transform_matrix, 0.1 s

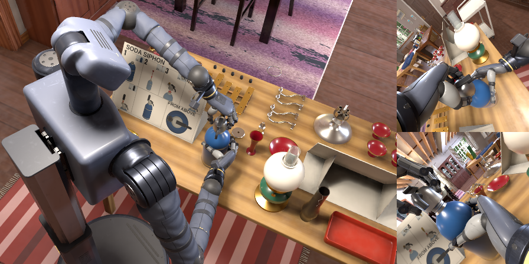R 515 -63 145, 37 92 -13, 93 -37 0, 95, tips 16 -15 122, 21 95 125, 5 95 126, -12 96 122, -26 91 109. L 509 -55 250, 0 0 -100, -54 84 0, 47, tips 16 -17 125, 21 -79 125, 4 -79 126, -12 -72 121, -28 -73 109. Base. Camera -195 -606 1392, 43 40 -81, 75 -65 8
right matrix: 0.044 0.929 0.368 0.515 0.123 -0.370 0.921 -0.063 0.991 0.005 -0.130 0.145; gripper: 0.095; thumb: 0.016 -0.015 0.122; index: 0.021 0.095 0.125; middle: 0.005 0.095 0.126; ring: -0.012 0.096 0.122; little: -0.026 0.091 0.109
left matrix: -0.839 -0.543 -0.001 0.509 -0.543 0.839 0.000 -0.055 0.001 0.000 -1.000 0.250; gripper: 0.047; thumb: 0.016 -0.017 0.125; index: 0.021 -0.079 0.125; middle: 0.004 -0.079 0.126; ring: -0.012 -0.072 0.121; little: -0.028 -0.073 0.109
base: 0.000 0.000 0.000

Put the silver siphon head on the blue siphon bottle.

right matrix: 0.053 0.930 0.364 0.514 0.127 -0.368 0.921 -0.063 0.991 -0.002 -0.137 0.138; gripper: 0.079; thumb: 0.008 0.018 0.127; index: 0.019 0.074 0.126; middle: 0.005 0.087 0.126; ring: -0.011 0.091 0.122; little: -0.027 0.091 0.108
left matrix: -0.840 -0.541 0.048 0.513 -0.543 0.836 -0.084 -0.054 0.005 -0.097 -0.995 0.259; gripper: 0.053; thumb: 0.016 -0.012 0.125; index: 0.021 -0.083 0.125; middle: 0.004 -0.083 0.126; ring: -0.012 -0.079 0.121; little: -0.028 -0.080 0.109
